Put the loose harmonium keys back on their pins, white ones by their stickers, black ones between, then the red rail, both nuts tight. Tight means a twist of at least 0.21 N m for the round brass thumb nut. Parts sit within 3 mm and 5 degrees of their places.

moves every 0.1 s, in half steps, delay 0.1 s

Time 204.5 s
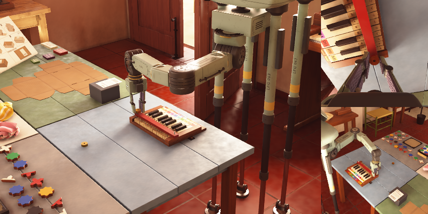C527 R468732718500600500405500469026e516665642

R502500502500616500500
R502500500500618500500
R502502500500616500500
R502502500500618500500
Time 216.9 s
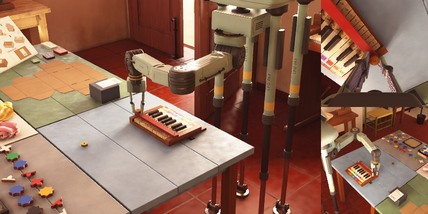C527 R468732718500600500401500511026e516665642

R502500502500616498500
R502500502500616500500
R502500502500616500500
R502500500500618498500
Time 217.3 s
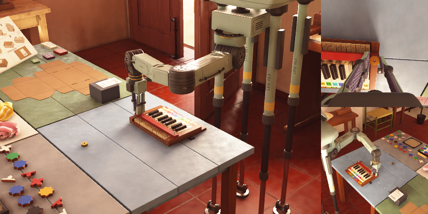C527 R468732718500600500441500581026e516665642

R500500500500500500500
hold
hold
hold
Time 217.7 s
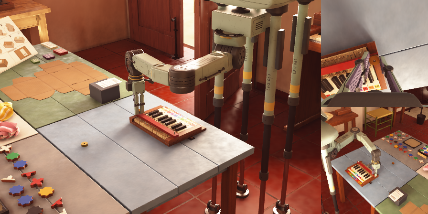C527 R468732718499600500460500592026e516664642

hold
R500500500500502500500
R500500500500510500500
R500500500500520500500
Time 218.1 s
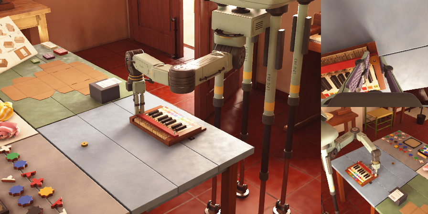C527 R468732718499600500459500591026e516664642

R500500500500534500500
R500500500500544500500
R500500500500548500500
R500500500500546500500
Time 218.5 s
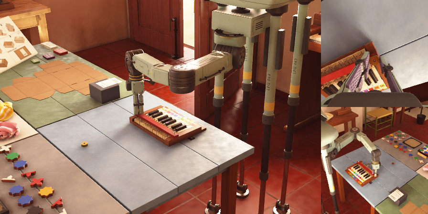C527 R468732718499600500482500598026e516664642

R500500500500538500500
R500500500500530500500
R500500500500518500500
hold
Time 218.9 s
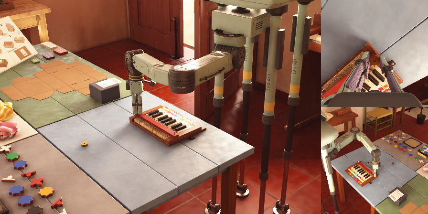C527 R468732718499600500506500600026e516664642

hold
R500500500500500500514
hold
hold
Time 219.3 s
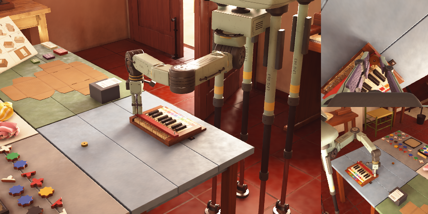C527 R468732718500600500508500600030e516664642

hold
R500498500
R500490500
R498480500
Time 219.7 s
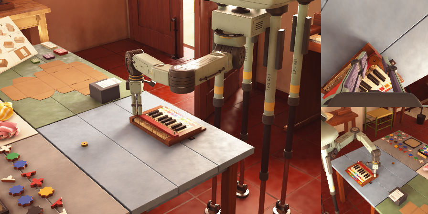C527 R468732718500600500508500600040e516664642

R493476495500494500500
R486478486500484500500
R468486468500462500500e507498495
R450496450500438500500e509504493
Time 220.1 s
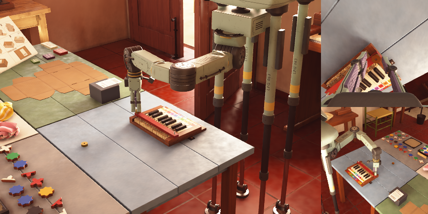C527 R466727717499600500500500600040e517662642

R431502434500416500500
R420500423500402500500
R415500418500398500500
R413500416498396500500
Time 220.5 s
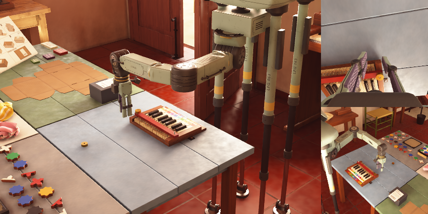C527 R452727702500600500442500581040e518662641

R415500418498398502500
R413500418498398502500
R415500418498398502500
R415504418498398502500
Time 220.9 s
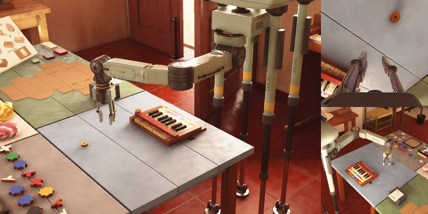C527 R434727685501600500402501521040e515662643

R418510419498400502500
R422518425498406502500
R438526441498424502500
R455530459498446502500
